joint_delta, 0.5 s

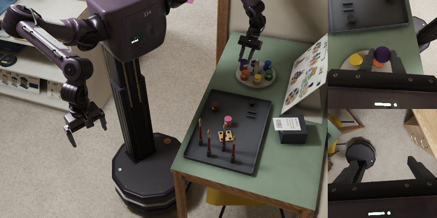R joints -11 132 8 105 -71 37 119, 424 -418 429, 0 0 -100, 0 -100 0, 110. L joints 41 105 -97 90 -25 46 16, 239 513 141, 21 -55 -81, -93 -36 0, 35. Torso joints 915. Base. Camera 1310 -626 1447, -59 35 -73, 57 82 -8

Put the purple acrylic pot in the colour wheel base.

R498501501498501501500500 L453412439227555692444496 B500500500
